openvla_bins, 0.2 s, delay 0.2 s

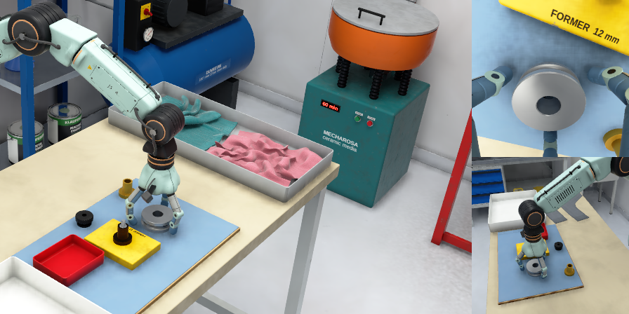R -184 142 1775, -11 85 51, -73 -42 54, 92, tips 0 -54 146, 46 27 146, -47 27 146. Camera 1078, 11 -85 -51

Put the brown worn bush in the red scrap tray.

129 121 124 128 128 128 160 128 128 128 128 128 128 128 128 128
